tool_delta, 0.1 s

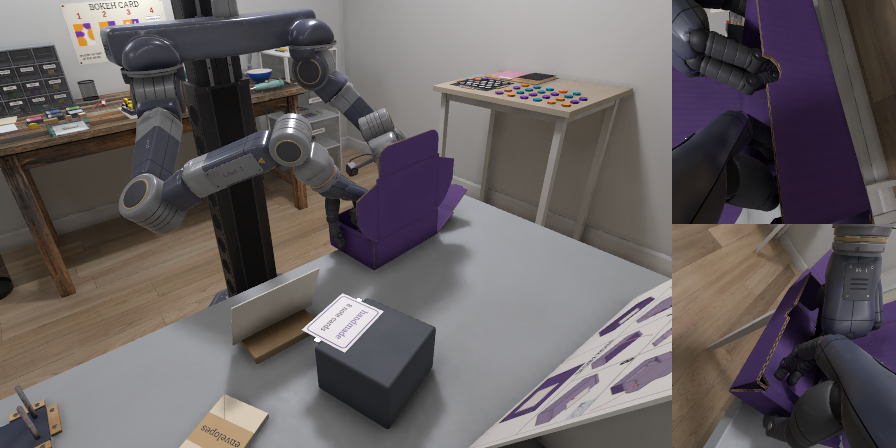R 9 441 714, 7 97 -24, 78 9 62, 37, tips 16 23 124, 24 74 125, 6 77 125, -10 40 62, -21 40 56. L 145 452 773, 60 75 -28, 39 3 92, 0, tips 17 -43 122, 23 -57 124, 9 -54 124, -10 -43 56, -22 -42 51. Base. Camera 473, -2 50 87, 100 5 0

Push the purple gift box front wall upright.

R499500501501499499482t500510497i499496500m500496499r500500500l500500501 L506501505499501501500t502475487i498511495m497513493r500500500l501501500 B500500500
